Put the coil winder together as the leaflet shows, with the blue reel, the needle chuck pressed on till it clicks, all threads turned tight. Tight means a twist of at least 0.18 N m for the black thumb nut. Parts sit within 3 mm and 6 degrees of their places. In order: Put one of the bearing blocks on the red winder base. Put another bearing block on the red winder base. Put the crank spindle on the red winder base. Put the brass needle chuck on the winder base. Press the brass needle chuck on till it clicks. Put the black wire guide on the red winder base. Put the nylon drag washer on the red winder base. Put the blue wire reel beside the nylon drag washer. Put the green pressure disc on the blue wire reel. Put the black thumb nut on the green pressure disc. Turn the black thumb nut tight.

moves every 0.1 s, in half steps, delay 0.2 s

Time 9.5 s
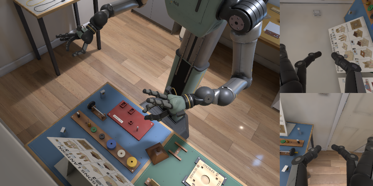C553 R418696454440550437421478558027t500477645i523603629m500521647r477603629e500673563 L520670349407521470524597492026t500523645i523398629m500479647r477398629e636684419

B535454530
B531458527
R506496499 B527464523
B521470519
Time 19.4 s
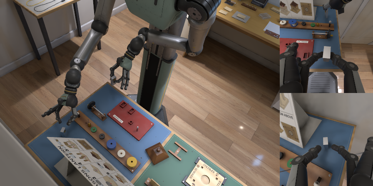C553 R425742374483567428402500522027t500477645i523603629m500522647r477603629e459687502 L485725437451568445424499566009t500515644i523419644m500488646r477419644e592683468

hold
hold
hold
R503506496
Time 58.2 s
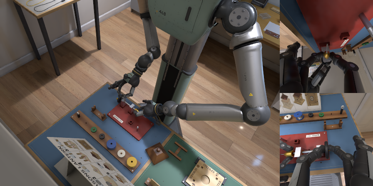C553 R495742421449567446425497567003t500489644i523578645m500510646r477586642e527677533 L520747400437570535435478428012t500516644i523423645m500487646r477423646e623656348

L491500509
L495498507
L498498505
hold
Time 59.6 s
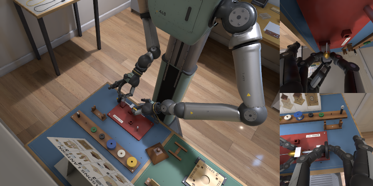C553 R495742421449567446425497567003t500489644i523578645m500510646r477586642e527677533 L518747401437570535435478428016t500519645i523423645m500485646r477423646e621657348

Lt500502500i500489494r500489494
Li500486492r500484490
L504498498i500486492r500486492
L509498495i500489492r500488491
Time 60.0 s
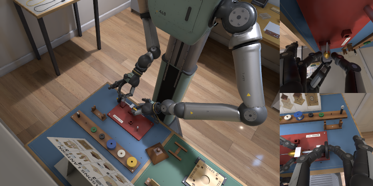C553 R495742421449567446425497567003t500489644i523578645m500510646r477586642e527677533 L518747401437570535435478428025t500522645i523416642m500480647r477416642e621657348

L512498493i500490493r500491493
L511500494i500492494
L507500496r500495496
Li500498498
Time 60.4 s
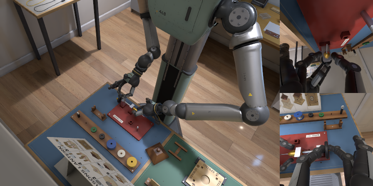C553 R495742421449567446425497567003t500489644i523578645m500510646r477586642e527677533 L519747400437570535435478428025t500522645i523401632m500480647r477401632e623656348

hold
L499498503
Lt500499500m500502500
Lt500496500m500505500
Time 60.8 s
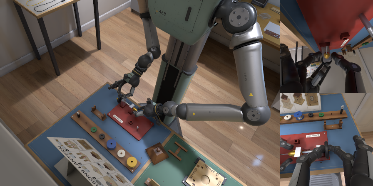C553 R495742421449567446425497567003t500489644i523578645m500510646r477586642e527677533 L520747399437570535435478428025t500522645i523399631m500480647r477397629e624656348

hold
Lt500496500m500505500
Lt500496500m500505500
Lt500496500m500505500
Lt500496500m500505500
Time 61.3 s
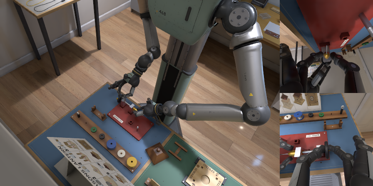C553 R495742421449567446425497567003t500489644i523578645m500510646r477586642e527677533 L520747399437570535435478428016t500519645i523400632m500485647r477397629e623656348

Lt500501500m500502499
Lt500496498i500499499m500509496r500502502
Lr500504504
Lt500494498i500501500r500505504
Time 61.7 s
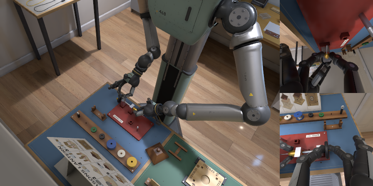C553 R495742421449567446425497567003t500489644i523578645m500510646r477586642e527677533 L520747399437570535435478428012t500517645i523400632m500487647r477397629e624656348

R505500497 L496500505m500507498r500503502
R509498495 L491500509
R514498492 L489498513
R515500490 L485498515
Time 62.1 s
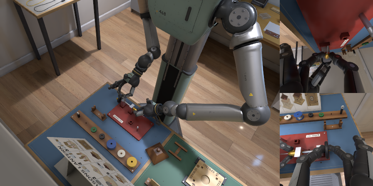C553 R495742421449567446426497567003t500490644i523578645m500510646r477586642e528677533 L520747399437570535435478428009t500516644i523404635m500489646r477403634e623656348

R517500489t500520489 L484498516
R518500490 L482498517
Rt500519488 Le483504498
R516500491
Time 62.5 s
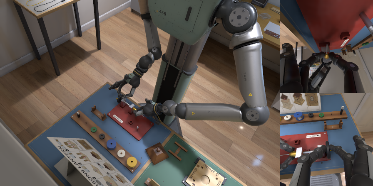C553 R496741420448566447426496567003t500493643i523578645m500514646r477586642e529678531 L519747400438571534435478427009t500515644i523406636m500488646r477406636e623657348

hold
hold
hold
R510500497 L491498512t500498500i500498498m500505499r500498498
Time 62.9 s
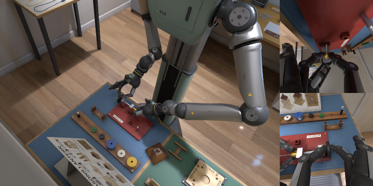C553 R496741420448566447426496568003t500494642i523578645m500515647r477586642e529678531 L519747400438571534435478427009t500515644i523406636m500488646r477406636e622656348

R504502503e484498509 L495498507t500499500i500499500m500501500r500499500
R499500507 L495498507t500501500m500499500
R497500506
R498500505t500520488m500460475 Lt500502500i500499500m500499500r500499500
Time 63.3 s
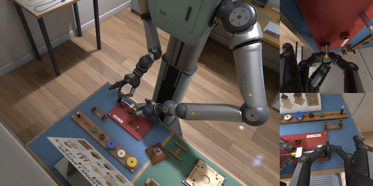C553 R496742420449567446426497567003t500493642i523578645m500514646r477586642e527678532 L519747400438570534435478428011t500515644i523406637m500487646r477406637e622656348

L497500506t500502500m500499500
Rm500462476 L493500508t500505500m500496500
L491498512t500505500m500496500
R499498503 Lt500505500m500496500
